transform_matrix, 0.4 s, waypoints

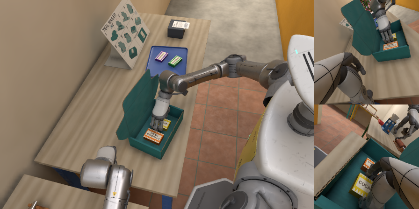R 505 -124 23, 0 0 -100, -5 100 0, 50, tips 13 16 134, 25 82 135, 7 83 135, -12 84 131. L 533 206 138, 0 0 -100, -59 81 0, 28, tips 15 -20 122, 16 -82 124, 7 -47 80, -11 -44 71. Base. Camera 194 414 957, 33 -53 -78, -87 -50 -3
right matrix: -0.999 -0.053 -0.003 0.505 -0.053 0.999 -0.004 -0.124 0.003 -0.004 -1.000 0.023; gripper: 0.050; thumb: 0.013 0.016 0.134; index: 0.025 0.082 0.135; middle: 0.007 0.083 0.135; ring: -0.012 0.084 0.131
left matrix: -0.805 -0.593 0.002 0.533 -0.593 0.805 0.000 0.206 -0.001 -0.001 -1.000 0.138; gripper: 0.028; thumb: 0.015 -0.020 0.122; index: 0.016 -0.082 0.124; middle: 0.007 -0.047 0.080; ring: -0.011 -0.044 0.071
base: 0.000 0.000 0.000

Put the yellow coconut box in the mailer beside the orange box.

right matrix: -0.999 -0.053 -0.003 0.505 -0.053 0.999 -0.003 -0.124 0.003 -0.003 -1.000 0.023; gripper: 0.056; thumb: 0.013 0.013 0.134; index: 0.025 0.086 0.135; middle: 0.007 0.086 0.135; ring: -0.012 0.088 0.131
left matrix: -0.805 -0.593 0.003 0.533 -0.593 0.805 0.000 0.206 -0.002 -0.002 -1.000 0.138; gripper: 0.029; thumb: 0.015 -0.019 0.123; ring: -0.011 -0.044 0.070
